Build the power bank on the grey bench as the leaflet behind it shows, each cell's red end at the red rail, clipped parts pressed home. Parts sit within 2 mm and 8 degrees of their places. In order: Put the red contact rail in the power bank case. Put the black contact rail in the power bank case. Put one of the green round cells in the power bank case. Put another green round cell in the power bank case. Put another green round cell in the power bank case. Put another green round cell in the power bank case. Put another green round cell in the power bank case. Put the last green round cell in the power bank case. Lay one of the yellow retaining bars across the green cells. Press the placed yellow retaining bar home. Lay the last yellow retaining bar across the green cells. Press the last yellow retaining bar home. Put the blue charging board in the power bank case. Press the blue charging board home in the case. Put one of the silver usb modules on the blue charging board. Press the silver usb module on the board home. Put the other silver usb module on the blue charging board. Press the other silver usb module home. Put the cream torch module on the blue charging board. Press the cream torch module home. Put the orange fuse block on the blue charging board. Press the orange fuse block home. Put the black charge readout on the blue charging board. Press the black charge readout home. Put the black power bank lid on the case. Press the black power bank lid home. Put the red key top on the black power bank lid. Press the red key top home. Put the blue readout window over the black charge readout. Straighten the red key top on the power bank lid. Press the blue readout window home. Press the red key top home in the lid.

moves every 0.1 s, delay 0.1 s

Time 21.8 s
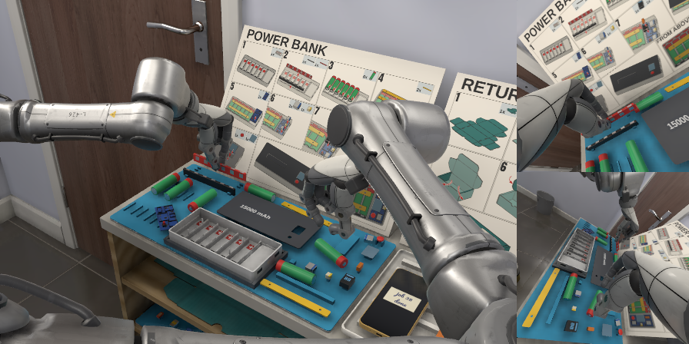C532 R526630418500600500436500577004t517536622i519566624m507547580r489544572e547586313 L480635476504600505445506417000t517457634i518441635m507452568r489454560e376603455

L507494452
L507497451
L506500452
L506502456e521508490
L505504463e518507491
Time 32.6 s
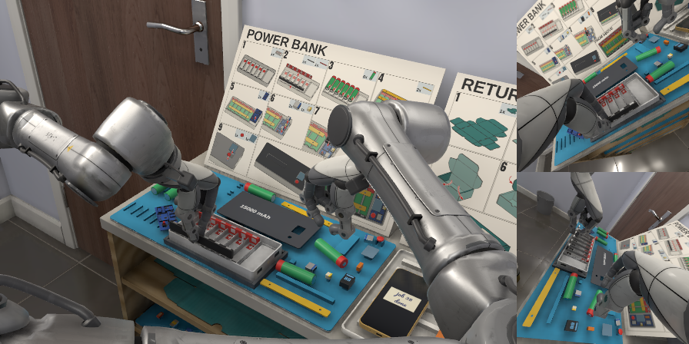C532 R527630418500600500436500577004t517536622i519566624m507547580r489544572e547586313 L475637424495600493445491417000t517457634i518441635m507452568r489453560e389599454

L498502499505501495500t500488496
L499503499t500488496
L499504499t499488496
L499503499t499487496
L498502500t499487496
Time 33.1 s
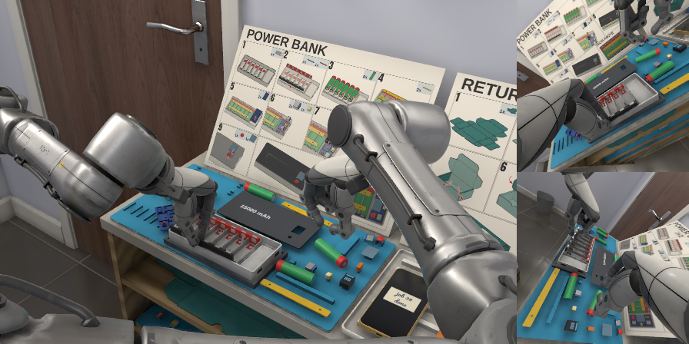C532 R527630418500600500436500577004t517536622i519566624m507547580r489544572e547586313 L475639424500600498444498417000t517458634i518441635m507452568r489453560e388601453

L498501500t499487496
L498500500t499488495
Lt499488495
Lt499488495
Lt499488496
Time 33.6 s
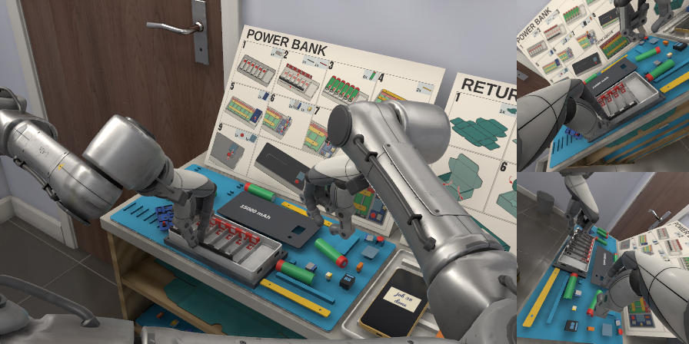C532 R527630418500600500436500577004t517536622i519566624m507547580r489544572e547586313 L475639424500600498444498417000t517457633i518441635m507452568r489453560e387601453

Lt499488496
Lt500491497i502510496
Lt500497499i501503499
Lt500501500i500499500
hold
Lt500501500
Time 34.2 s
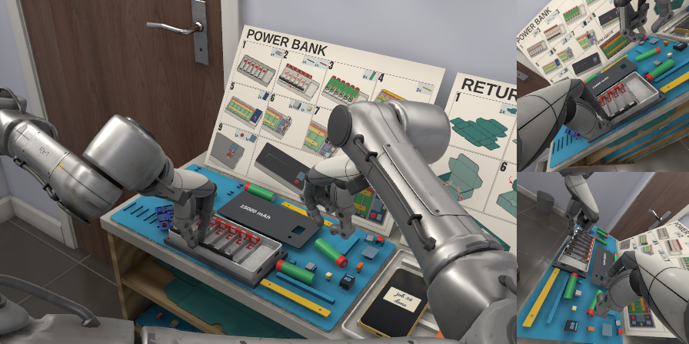C532 R527630418500600500436500577004t517536622i519566624m507547580r489544572e547586313 L475639424500600498444498417000t517459634i518440635m507452568r489453560e387601453

Lt500501500i500499500
Lt499503500i499497500
Lt499508500i499492500m500501503r500501503
Lt498511500i499489500m500500505r500503506
Lt498512500i499488500m500503506r500503507
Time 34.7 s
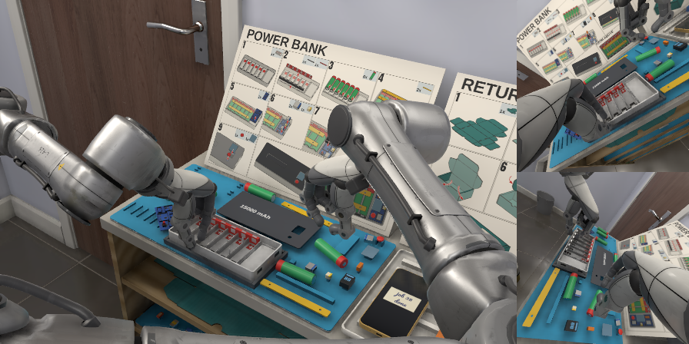C532 R527630418500600500436500577004t517536622i519566624m507547580r489544572e547586313 L475640424500600498444498417004t516464634i517435635m507452569r489454562e387601453

Lt498512500i499488500m499501507r500502507
Lt498512500i500488500m499499505
Lt498512500i500488500m499499505r500500503
Lt498511500i500489500r500500502
Lt498511500i500489500m500500503
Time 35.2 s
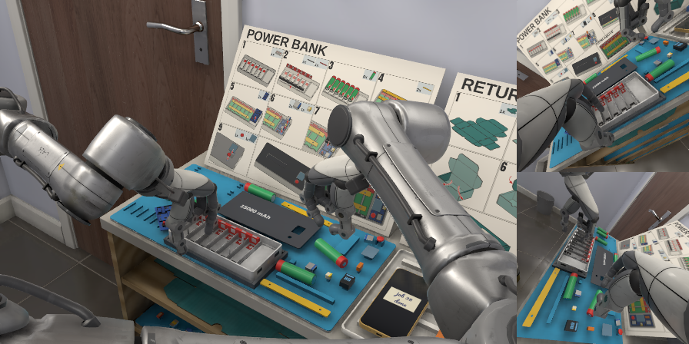C532 R527630418500600500436500577004t517536622i519566624m507547580r489544572e547586313 L475640424500600498444498417032t513483634i516416635m506453578r489456570e387601453

Lt499509500i500491500
hold
hold
hold
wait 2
L498498499
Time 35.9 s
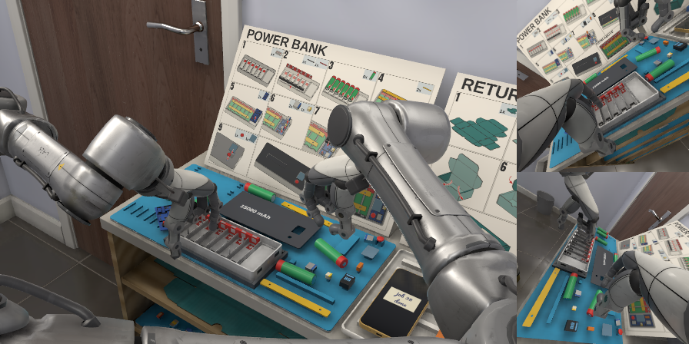C532 R527630418500600500436500577004t517536622i519566624m507547580r489544572e547586313 L475640424500600498444498417048t511493634i516405635m506453580r489457571e387601453

L498497499
L499495500
L499492501
L497490508
L494490518
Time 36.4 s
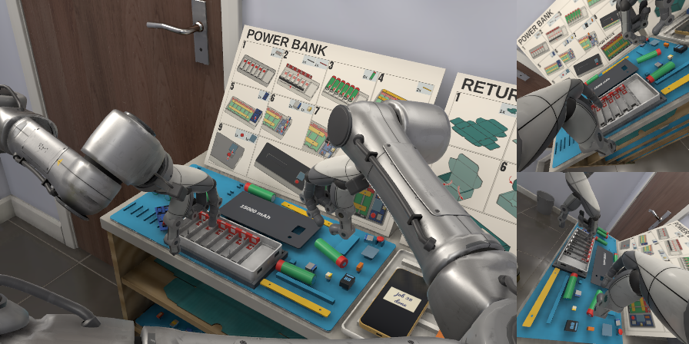C532 R527630418500600500436500577004t517536622i519566624m507547580r489544572e547586313 L474637424500600498444498417048t511493634i516405635m506453580r489457571e387601453

L490492531501499500500
L487494541e470486512
L485496548501499499500e465484512
L484497550
L484498551501499499500
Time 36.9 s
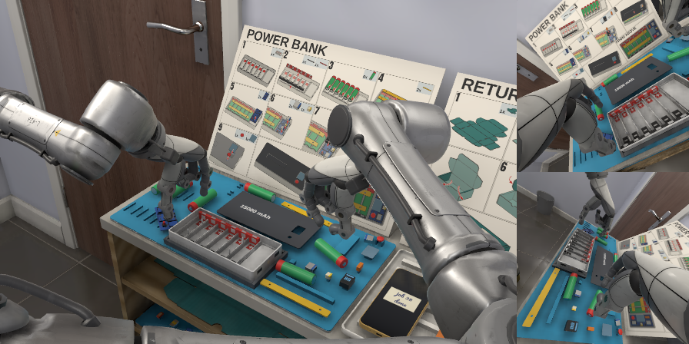C532 R527630418500600500436500577004t517536622i519566624m507547580r489544572e547586313 L469634445500600499445499416048t511493634i516405635m506453580r489457571e375594459

L485500550502499499500
L487503543
L489507533
R500499499 L493509520e490499500
L496510510
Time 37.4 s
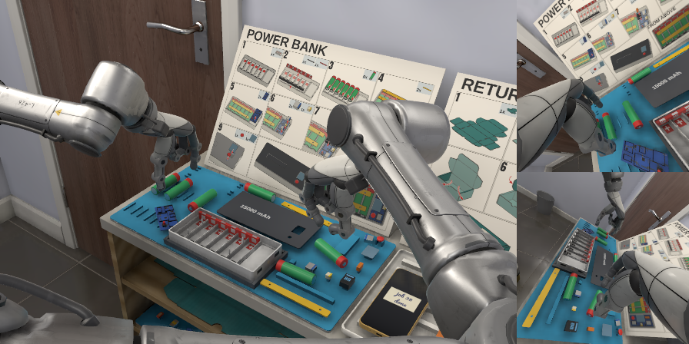C532 R526630418500600500436500577004t517536622i519566624m507547580r489544572e547586313 L462636466501600500446501416048t511493634i516405635m506452580r489457571e360590461

L498506503
hold
hold
L500499499501500500500
hold
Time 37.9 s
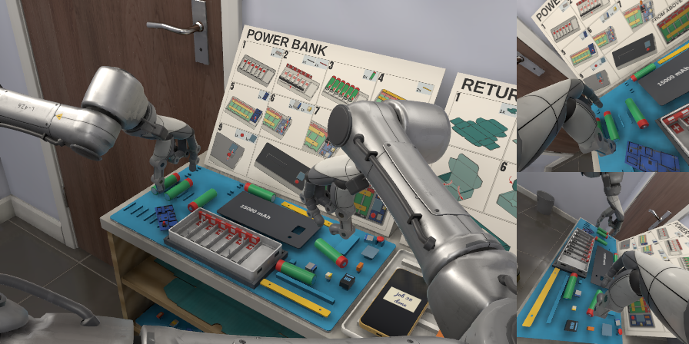C532 R527630418500600500436500577004t517536622i519566624m507547580r489544572e547585313 L461639469501600501446501416048t511493634i516405635m506452580r489457571e358591461

hold
L499504499
L499508500
L499509500
L500507499
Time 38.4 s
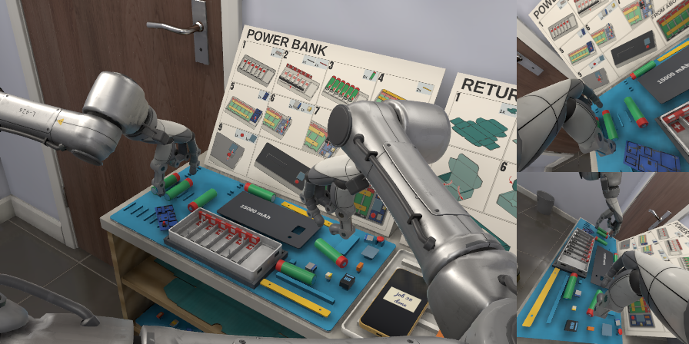C532 R527630418500600500436500577004t517536622i519566624m507547580r489544572e547585313 L461641469501600501446502416048t511493634i516405635m506452580r489457571e358592460

L500505499
L499503499
L499502499
hold
hold
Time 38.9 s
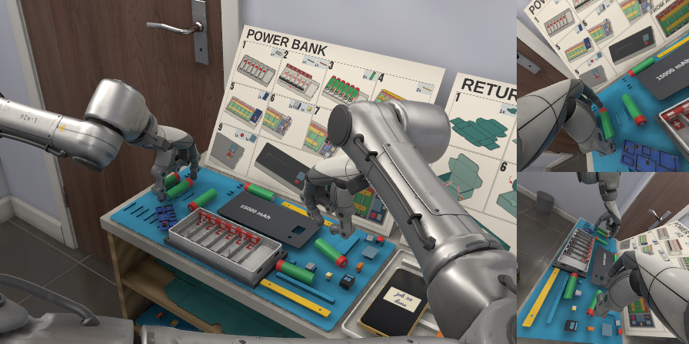C532 R527630418500600500436500577004t517536622i519566624m507547580r489544572e547585313 L461644469501600501446502416048t511493634i516405635m506452580r489457571e358594460

hold
Lt500498500i500505500
Lt501494500i500508500
Lt501491500i500511500
Lt502490500i500507500
Lt500499500i500503500
Lt500495500i501507500m500501498r500500498
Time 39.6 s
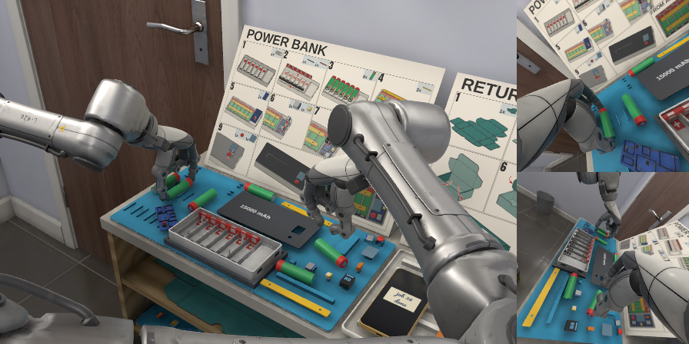C532 R527630418500600500436500577004t517536622i519566624m507547580r489544572e547585313 L461644469501600501446502416041t512489634i516412635m506452580r489457571e358594460

Lt500492500i501511500m500500496r500500497
Lt500491499r500500497
Lt500490499i501510499m500500497r500500497
Lt500490500m500500497r500500497
Lt500490500m500500497r500500497
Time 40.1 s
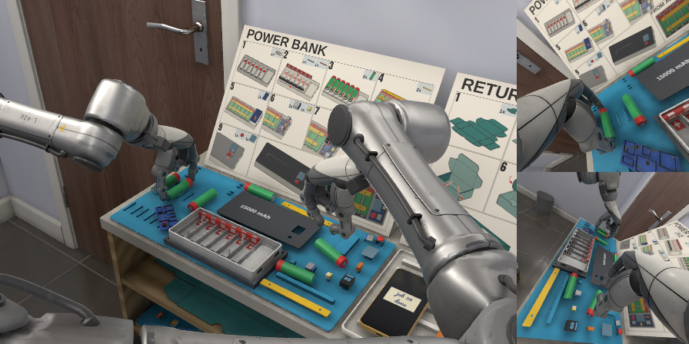C532 R527630418500600500436500577004t517536622i519566624m507547580r489544572e547585313 L461644469501600502446502416040t512489634i516413636m506453577r489456568e358594460

Lt500490500m500500497r500499497
Lt500490499m500500497r500499497
Lt500490499m500500497r500499497
L500498499t500490499m500500497r500499497
L500497499t500490499m500500497
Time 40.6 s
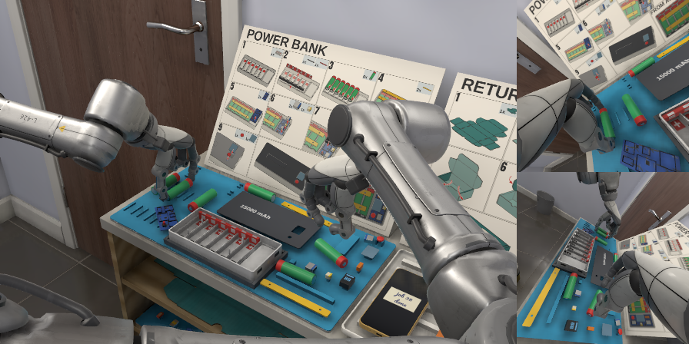C532 R527630418500600500436500577004t517536622i519566624m507547580r489544572e547585313 L461644469501600502446502416040t512489634i517413635m507453572r489455563e358594460

L499495499t500490500r500499498
L499491499t500490500m500499498r500499499
L500485497t500490500r500499499
L502481489t500490499
L505480479t500490499e513491503
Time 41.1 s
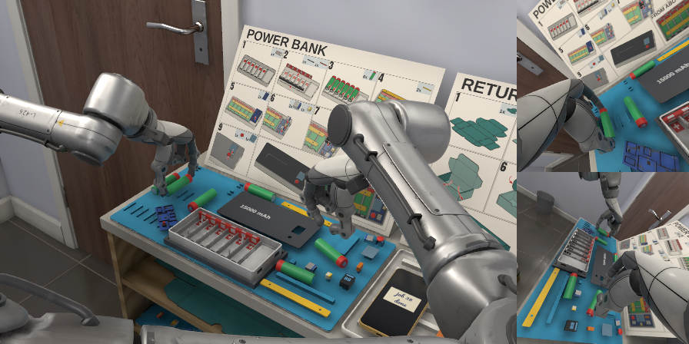C532 R527630418500600500436500577004t517536622i519566624m507547580r489544572e547585313 L462640469501600501446502416041t512489634i517413635m507452568r489454560e358592460

L509483469t500490499
L511488461
L512493457
L512497458
L510501463
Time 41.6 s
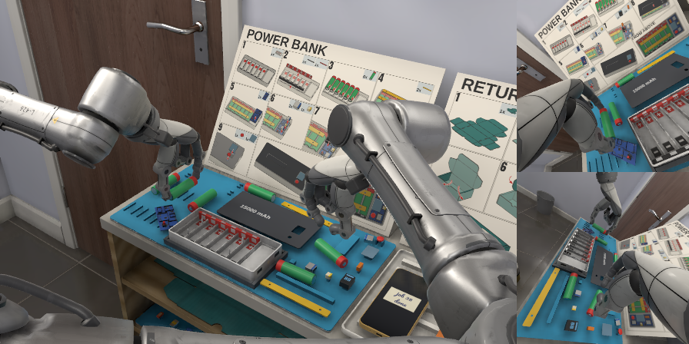C532 R527630418500600500436500577004t517536622i519566624m507547580r489544572e547585313 L467633452501600502446502416041t512489634i517413635m507452568r489454560e368592460

L508505470
L505508479e515507495
L502509489
L500507495499500500500
hold
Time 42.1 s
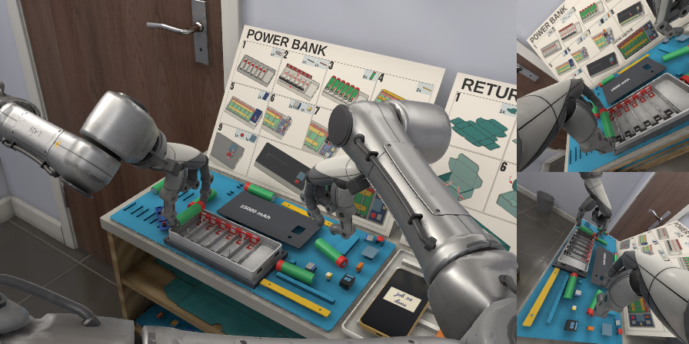C532 R527630418500600500436500577004t517536622i519566624m507547580r489544572e547585313 L471636438501600502446502416041t512489634i517413635m507452568r489454560e378597457

hold
hold
L499500500
L499501500501499500500
L499502500
L499502500
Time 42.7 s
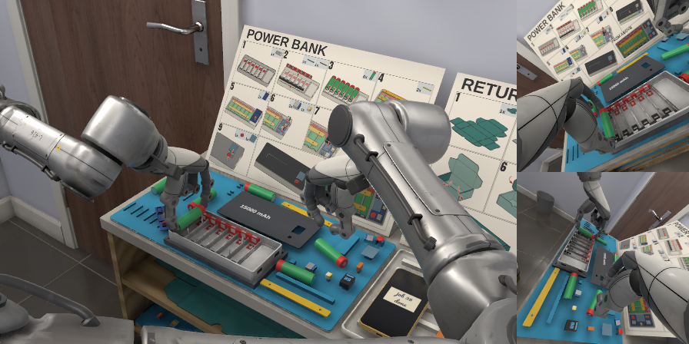C532 R527630418500600500436500577004t517536622i519566624m507547580r489544572e547585313 L471637438501600501447502415041t512489634i517413635m507452568r489454560e378598457

hold
L499501499
hold
hold
hold
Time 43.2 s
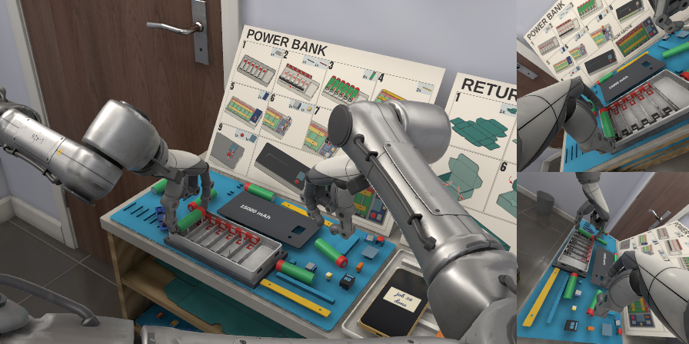C532 R527630418500600500436500577004t517536622i519566624m507547580r489544572e547585313 L471638438501600502447502415041t512489634i517413635m507452568r489454560e378598457

Lt501495500i500505500
Lt500501500i500501500
Li500499500
hold
Lt500501500i500498500
Lt499504500i500494500m500501504r500502504
Li500493500m500502508r500501506
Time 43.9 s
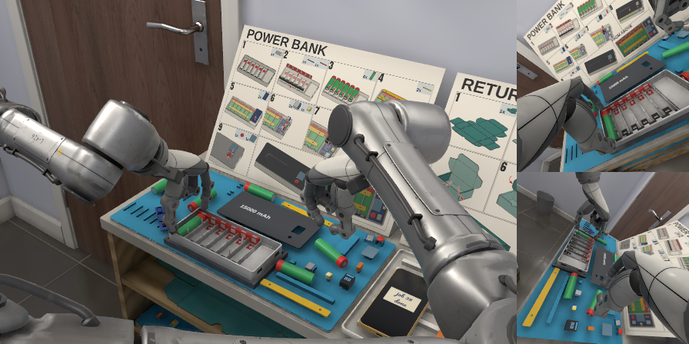C532 R527630418500600500436500577004t517536622i519566624m507547580r489544572e547585313 L471638438501600502447502415042t512490634i517412635m507452568r489454560e378598457

Lm500502508r500501506
Lt500501500m500500507r500501506
Lt500499500m500499505r500501505
Lr500501504
hold
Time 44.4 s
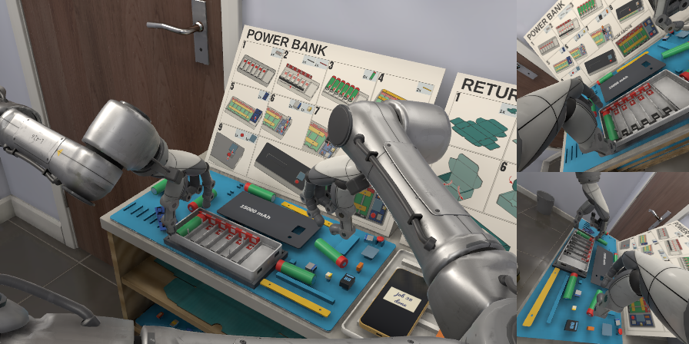C532 R527630418500600500436500577004t517536622i519566624m507547580r489544572e547585313 L471638438501600502447502415048t511493634i517405635m506453579r489456570e378598457

L499498500
Lr500500501
L499496499
L499493499
L500491504
L501489513
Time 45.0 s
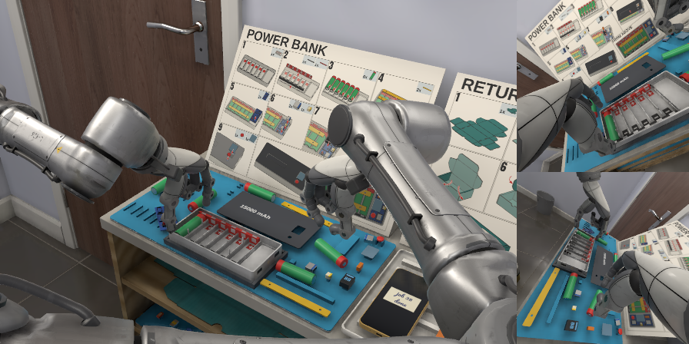C532 R527630418500600500436500577004t517536622i519566624m507547580r489544572e547585313 L471637438501600502447502415048t511493634i517405635m506453580r489456571e378598457

L503489524
L504492535500501499500e488486507
L505498540
L504506537
L502511526500500500500
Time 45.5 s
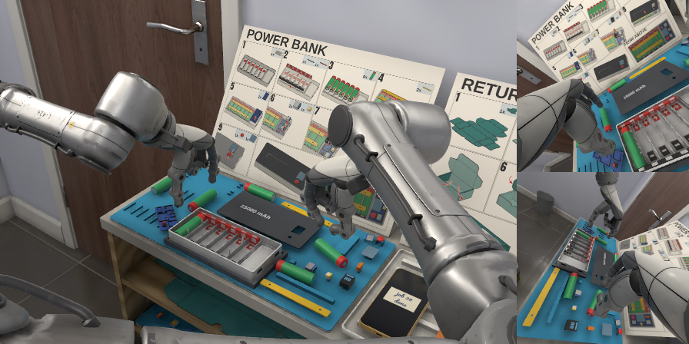C532 R527630418500600500436500577004t517536622i519566624m507547580r489544572e547586313 L473633452501600501446502416048t511493634i517405635m506453580r489456572e374592460

L501513513
L500510503
L499505500
hold
hold
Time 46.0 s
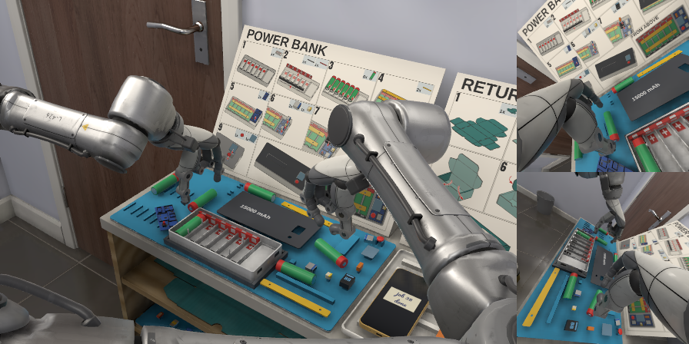C532 R527630418500600500436500577004t517536622i519566624m507547580r489544572e547585313 L474639460501600501446501416048t511493634i517405635m506453580r489456572e372594459

hold
L499503499
L499508499500501500500
L499509499
L499507500
L499505500
